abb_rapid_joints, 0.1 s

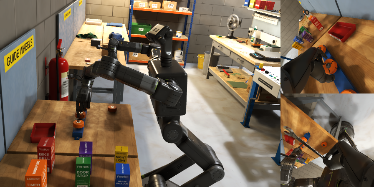R joints 59 100 -46 105 -30 86 -81, 337 -332 225, -1 100 0, 0 0 -100, 0, tips 16 39 123, 17 49 125, 6 45 63, -10 43 56, -22 42 51. L joints 118 2 -119 85 99 -99 155, 490 54 68, 0 0 -100, -17 -99 0, 45, tips 15 -6 124, 15 -88 126, 6 -44 74, -10 -40 66, -22 -39 60. Torso joints 214. Base. Camera 372 1543 782, -12 -92 -36, -99 10 10
T_ROB_R: MoveAbsJ [59.1,99.5,-46.1,105.3,-30.5,86.4,-81.4], vmax, fine, tool0;
T_ROB_R: g_MoveTo 0.0;
T_ROB_R: Set_thumb [16.0,39.2,123.3];
T_ROB_R: Set_index [17.1,49.4,125.0];
T_ROB_R: Set_middle [6.4,44.6,62.9];
T_ROB_R: Set_ring [-10.0,43.0,56.0];
T_ROB_R: Set_little [-22.1,42.1,50.6];
T_ROB_L: MoveAbsJ [118.2,2.1,-118.8,85.5,99.3,-99.1,155.1], vmax, fine, tool0;
T_ROB_L: g_MoveTo 44.7;
T_ROB_L: Set_thumb [15.4,-6.0,124.2];
T_ROB_L: Set_index [15.0,-87.5,125.7];
T_ROB_L: Set_middle [5.7,-43.8,74.2];
T_ROB_L: Set_ring [-9.7,-40.5,65.7];
T_ROB_L: Set_little [-21.7,-39.1,59.7];
Set_torso [214.4];
Set_base [0.0,0.0,0.0];

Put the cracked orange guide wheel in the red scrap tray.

T_ROB_R: MoveAbsJ [59.1,99.5,-46.2,105.3,-30.5,86.4,-81.5], vmax, fine, tool0;
T_ROB_R: Set_thumb [18.8,68.4,109.1];
T_ROB_R: Set_index [23.1,20.0,108.0];
T_ROB_R: Set_middle [6.5,44.1,63.2];
T_ROB_R: Set_ring [-10.2,42.4,55.9];
T_ROB_R: Set_little [-21.7,42.1,50.5];
T_ROB_L: MoveAbsJ [117.5,2.0,-119.1,85.4,98.9,-98.6,155.3], vmax, fine, tool0;
T_ROB_L: g_MoveTo 44.5;
T_ROB_L: Set_thumb [15.4,-6.1,124.3];
T_ROB_L: Set_index [15.0,-87.7,125.7];
T_ROB_L: Set_middle [5.7,-43.8,74.3];
T_ROB_L: Set_ring [-9.7,-39.8,66.2];
T_ROB_L: Set_little [-21.5,-39.1,59.8];
